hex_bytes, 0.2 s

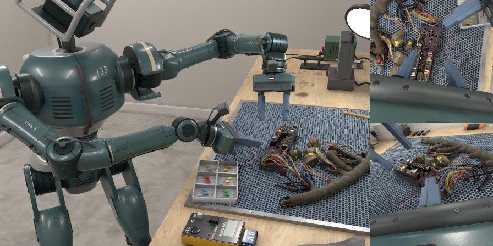R 175 562 1089, 92 32 21, 22 0 -98, 0. L 233 521 1166, -6 89 -46, -89 16 43, 56. Camera 636, -1 42 91, 100 3 0

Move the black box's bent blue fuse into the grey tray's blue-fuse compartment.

8007FF801800800800FFF7FF8007FF8008008007C9
